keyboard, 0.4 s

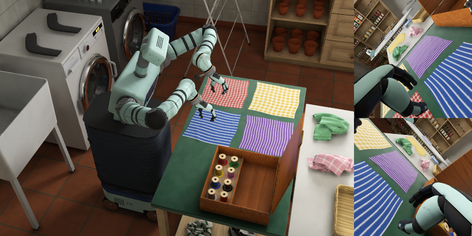R 77 1397 1442, 1 100 1, 94 0 -35, 39, tips 13 14 105, 18 65 106, 3 65 105. L 149 1396 1634, 0 100 0, -94 0 34, 38, tips 12 -14 104, 18 -64 105, 3 -65 105. Base. Camera 1550, -4 69 72, 100 5 0

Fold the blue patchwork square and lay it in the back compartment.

R> a1 f11 e1 L> a1 f11 s1 x1
